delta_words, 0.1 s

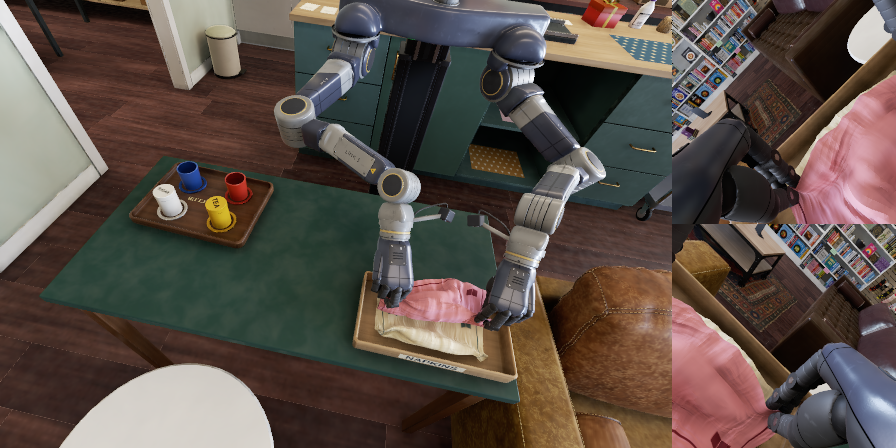R 162 595 300, -3 99 -15, 0 -15 -99, 0, tips 15 38 125, 24 50 126, 8 50 126, -10 43 56, -22 42 51. L 351 595 262, -3 99 -15, 38 15 91, 0, tips 14 -39 125, 23 -49 125, 5 -50 126, -10 -42 56, -22 -42 51. Base. Camera 670, 6 77 64, 100 -8 0

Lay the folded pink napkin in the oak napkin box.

R left 4 down 23 near 23 tipnear 5 tipleft 1t502521492i497490496m498490494r500500500l501499500 L left 4 down 23 near 23 tipnear 5 tipleft 1t503479491i497510495m500511494r500501500l500500500
